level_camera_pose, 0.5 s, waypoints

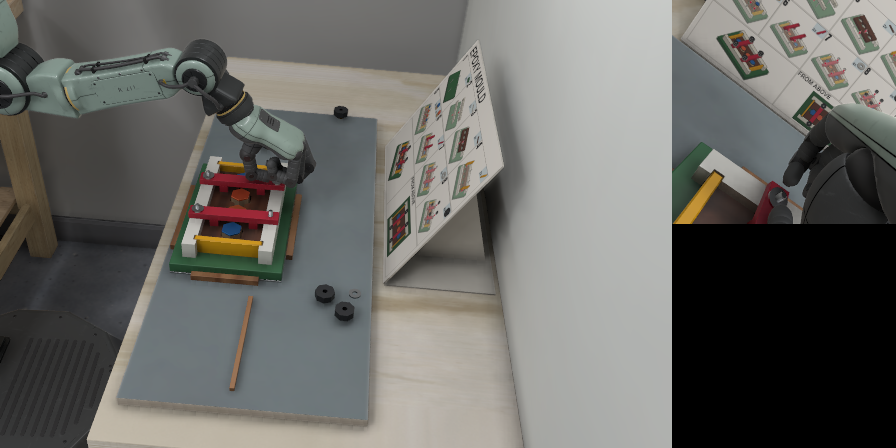R -51 811 1088, 0 100 0, 100 0 -5, 11, tips 22 34 129, 23 77 130, 8 52 86, -14 48 77. Base. Camera 892, 4 64 77, 100 -7 0
R487703522500600500600500495011t500500500i500500500m500500500r500500500 B500500500

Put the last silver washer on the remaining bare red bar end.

R487700522500600500600500495017t500496500i500504500m500500503r500500502
